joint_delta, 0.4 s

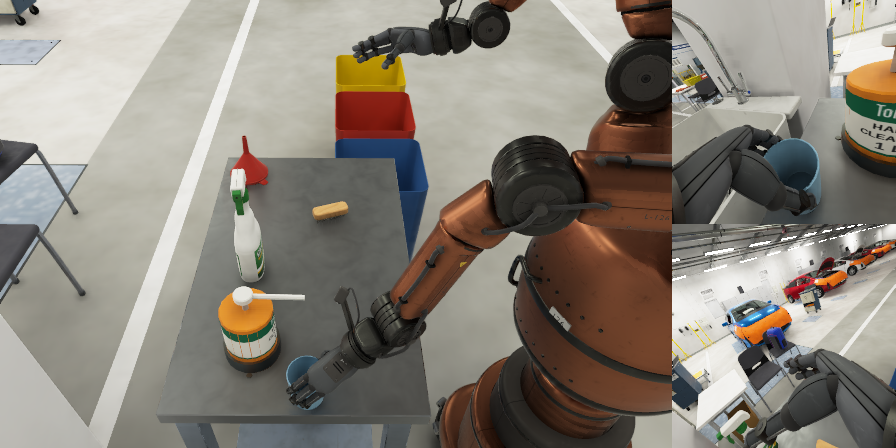R joints 37 6 -1 143 -22 -48 75, 433 -385 460, 88 35 -33, 34 -94 -10, 81, tips 13 -10 103, 18 89 104, 3 90 105, -11 90 102. L joints -22 92 -25 75 36 -25 35, 620 26 68, 32 -39 -86, -76 -65 1, 62, tips 13 -2 105, 18 -77 105, 3 -78 105, -10 -72 102. Torso joints 368. Camera 648 472 854, -13 -72 -68, -99 17 0

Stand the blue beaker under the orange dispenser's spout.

R501501499500499498500500 L483489486519492505524485t500489500i500508500m500505500r500500500 T501
